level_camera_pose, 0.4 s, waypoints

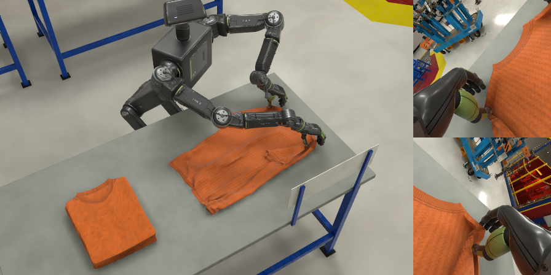R 479 1683 1372, 21 95 -21, 94 -14 30, 41, tips 15 19 125, 21 75 125, 4 75 126, -12 75 122, -28 77 109. L 332 1689 1623, 0 100 0, -98 0 -21, 40, tips 15 -20 125, 21 -75 126, 4 -75 125, -13 -75 122, -28 -77 109. Base. Camera 1721, -1 77 64, 100 1 0
R620921593521595479594486530041t500500500i500500500m500500500r500500500l500500500 L583922656500600500402500479040t500500500i500500500m500500500r500500500l500500500 B500500500

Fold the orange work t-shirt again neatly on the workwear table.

R614900591515597483598488514040t500501500i500499500m500499500r500499500l500499500 L586912657500600500400500499041i500501500m500501500r500501500l500501500
